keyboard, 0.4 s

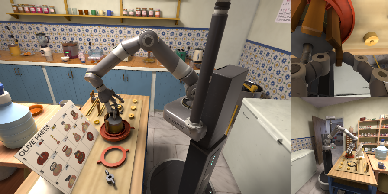R -192 593 852, 42 91 3, 10 -8 99, 6, tips 0 -16 175, 30 95 176, 0 13 177, -30 94 176. Base. Camera 758, 1 49 87, 100 -3 0

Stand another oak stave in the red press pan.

> f11 x6
